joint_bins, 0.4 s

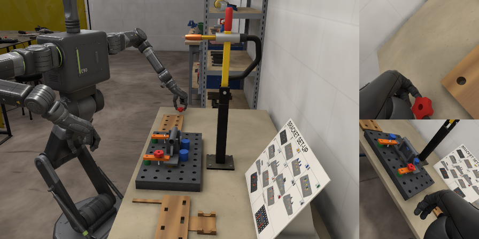R joints 85 90 -94 109 110 -51 -40, 376 -380 173, 0 0 -100, 64 77 0, 42, tips 15 18 124, 24 75 125, 6 75 125, -10 40 66, -22 39 59. L joints 88 103 -134 110 20 -21 71, 269 526 0, 0 1 -100, -97 -24 0, 20, tips 15 -21 124, 15 -69 125, 7 -43 69, -10 -40 61, -21 -40 55. Torso joints 376. Base. Camera 1112 -1038 670, -44 81 -39, 88 48 0

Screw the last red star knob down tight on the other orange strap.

128 128 128 128 128 128 128 112 128 128 128 128 128 128 128 128 128 128 128 128 128 128 128 112 99 156 178 117 58 174 13 128 128 128 128 128 128 128 128 125 128 127 125 128 128 126 128 128 128 128
